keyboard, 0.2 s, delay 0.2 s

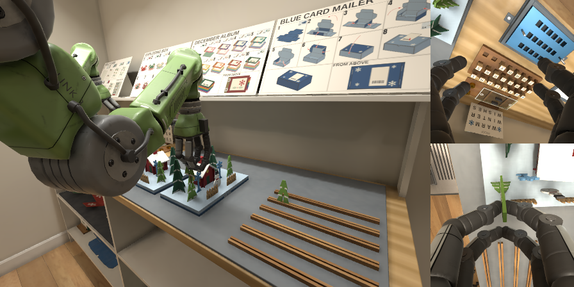R -64 207 515, 2 100 4, 63 -4 78, 0, tips 18 -5 146, 18 7 146, -18 4 145, -18 -5 145. L -482 113 860, 0 98 21, -99 -2 11, 85, tips 18 50 147, 18 -51 146, -18 -51 146, -18 51 146. Base. Camera 348, -1 27 96, 100 5 0

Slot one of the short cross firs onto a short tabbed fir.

R> f1 L> x1
